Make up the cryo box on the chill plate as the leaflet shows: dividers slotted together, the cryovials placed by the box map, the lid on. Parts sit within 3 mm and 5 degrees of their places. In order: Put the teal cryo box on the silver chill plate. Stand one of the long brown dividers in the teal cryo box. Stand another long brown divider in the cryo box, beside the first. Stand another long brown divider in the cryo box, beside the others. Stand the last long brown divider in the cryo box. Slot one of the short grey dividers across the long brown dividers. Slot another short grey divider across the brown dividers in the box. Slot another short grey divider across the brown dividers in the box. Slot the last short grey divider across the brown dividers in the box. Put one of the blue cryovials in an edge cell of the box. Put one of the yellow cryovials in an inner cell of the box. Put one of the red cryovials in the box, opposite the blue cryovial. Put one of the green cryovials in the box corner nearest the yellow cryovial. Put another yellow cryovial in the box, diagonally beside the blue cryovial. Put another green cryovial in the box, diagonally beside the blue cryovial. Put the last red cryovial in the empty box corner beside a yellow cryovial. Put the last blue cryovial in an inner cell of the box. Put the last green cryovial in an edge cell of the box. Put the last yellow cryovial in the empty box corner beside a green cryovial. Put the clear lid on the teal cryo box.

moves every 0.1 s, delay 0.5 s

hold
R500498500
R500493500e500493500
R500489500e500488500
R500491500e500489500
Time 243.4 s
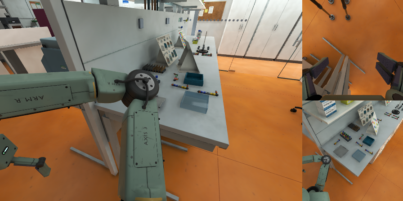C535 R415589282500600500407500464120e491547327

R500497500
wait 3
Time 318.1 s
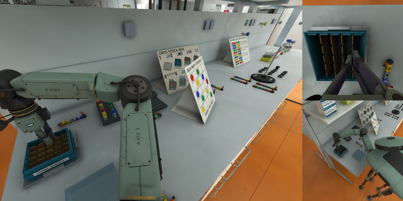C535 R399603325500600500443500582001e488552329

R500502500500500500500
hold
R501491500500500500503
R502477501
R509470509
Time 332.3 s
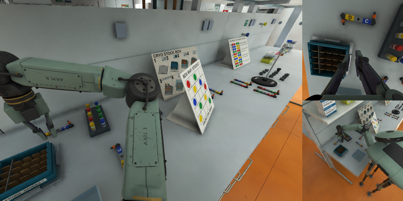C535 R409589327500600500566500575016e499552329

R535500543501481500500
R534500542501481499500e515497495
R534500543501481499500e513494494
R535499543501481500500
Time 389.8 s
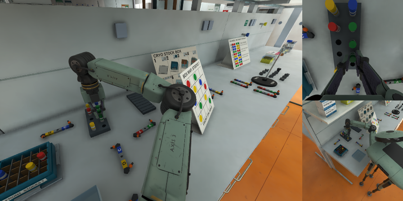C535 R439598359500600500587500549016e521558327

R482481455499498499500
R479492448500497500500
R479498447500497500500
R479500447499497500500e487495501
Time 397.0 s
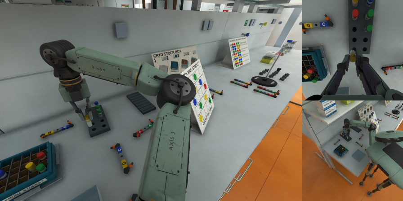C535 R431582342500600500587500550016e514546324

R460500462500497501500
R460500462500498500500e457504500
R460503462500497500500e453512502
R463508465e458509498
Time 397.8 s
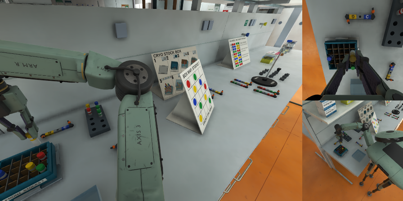C535 R397578310500600500582499557016e480542323

hold
hold
hold
R500504500
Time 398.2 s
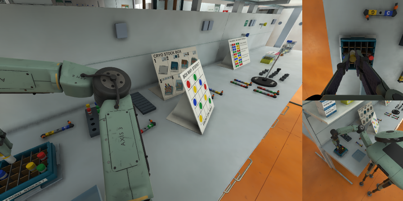C535 R387585301500600500581500559016e473545323

R500510501
R500517501
R500520500
R500518500
R500512500
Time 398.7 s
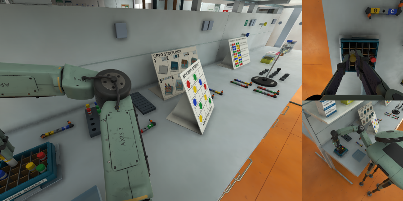C535 R387586301500600499581501559016e473545323

R500507500
R500503500500500500510
R500501500500500500508
hold
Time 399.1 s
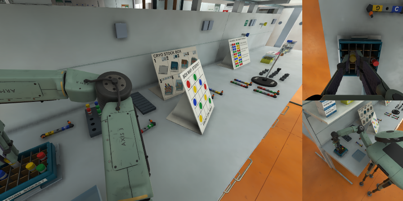C535 R387594301500600499581500559016e473548325

hold
hold
hold
R503488505501500500504
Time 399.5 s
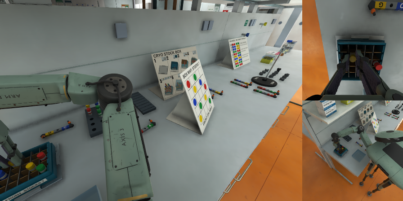C535 R387596301500600500581501559018e474549325

R507478512501501500500
R514480525
R521488538500502499500
R525495545500502499500
R525498545500502500500
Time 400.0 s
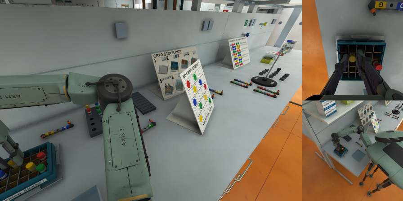C535 R387596301500600500581500559025e474548325

R525499545500502500500
R525500546500502500500
R525501546
R525500546501502500500
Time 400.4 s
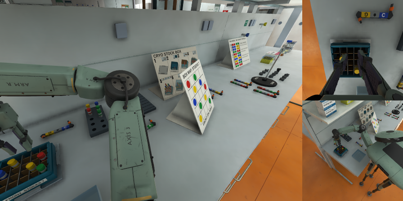C535 R394588314500600500582500557029e483547326

R525500545501502499500e515507502
R525500545500502499500
R524500545500502500500
R525500546501502500500
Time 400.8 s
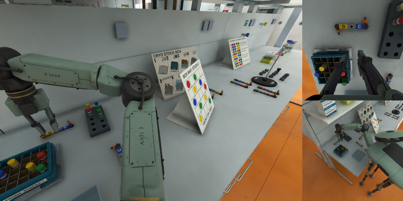C535 R405588334500600500584500555029e494550328

R525501545501502500500
R524502543501502500500
R520506535
R512508523501501500500
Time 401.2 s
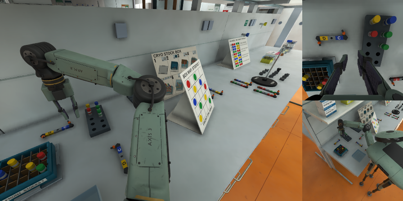C535 R416588353500600499585500552029e500552329

R505507512
R501506503
hold
hold
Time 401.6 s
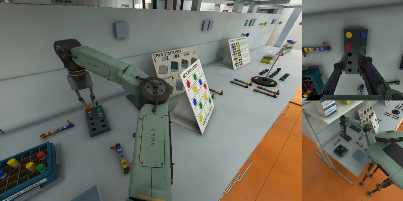C535 R427589372500600500587500550029e502554329

hold
R500507500
R499513500
R499515500
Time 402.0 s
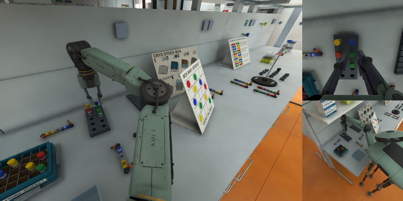C535 R429592376500600500587500549029e503555329

R500512500
R500507500
R500503500
hold
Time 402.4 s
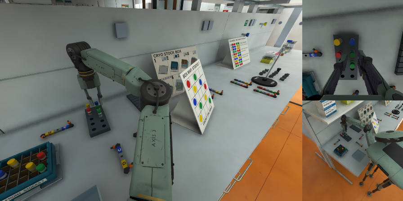C535 R429594376500600500587500549029e503557330

R500500500500500500483
hold
hold
hold
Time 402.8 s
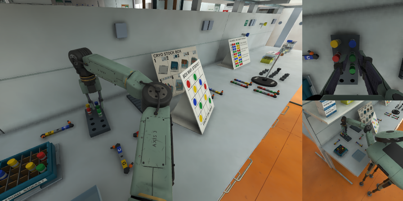C535 R429598376500600500587500549029e504558330

hold
hold
hold
hold
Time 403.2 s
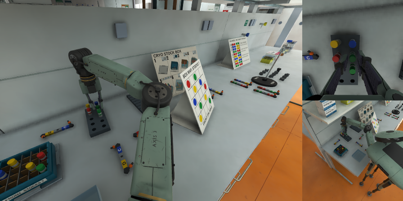C535 R429598376500600500587500549018e504558330

R500489500499500500500
R500476499
R498464496
R496459489
R490467475500499499500
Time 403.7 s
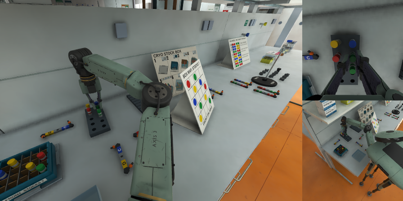C535 R429598376500600500587500549016e504558330

R485477462500498499500
R482488454
R481495453499498500500
R481499453
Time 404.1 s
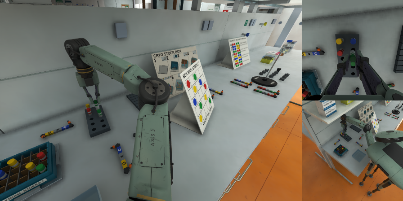C535 R428584374500600500587500549016e501552328

R481500451499498501500
R481500450e493498500
R481500452499498500500
R480501452
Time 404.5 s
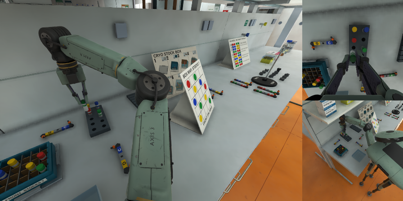C535 R421578356501600500586499552016e500547326

R480501451499498500500
R481500452
R481500452500498500500
R481500453500498500500
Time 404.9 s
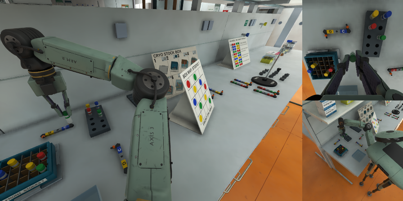C535 R413578335500600500584500554016e498545326

R480501451
R481504453499499501500e472504499
R483507455499498500500e469513502
R488515470e479513503
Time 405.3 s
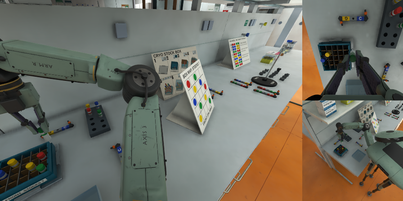C535 R404578315501600500583499556016e490542324

R494520486e492509503
R499516496e499507504
R500509500
hold
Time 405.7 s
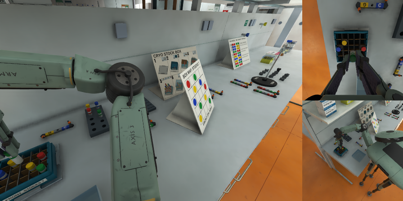C535 R396579294500600500582500558016e478542323

hold
hold
R499504501
R499509501
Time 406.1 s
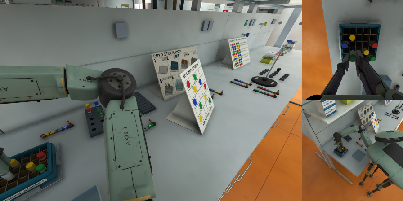C535 R395586291501600500581500558016e476545324

R499516501
R500520501
R500518500
R500513500500500501500
R500507500
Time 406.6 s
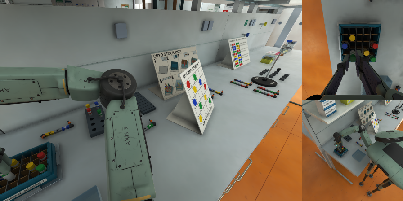C535 R395587291501600500581500558016e476546324

R500503500500500500510
R500501500500500500508
hold
hold
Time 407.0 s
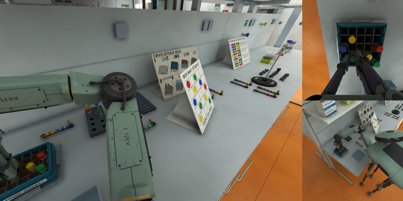C535 R394595291501600500581500558016e477549326

hold
hold
R501489505500500500503
R504479512500499500500
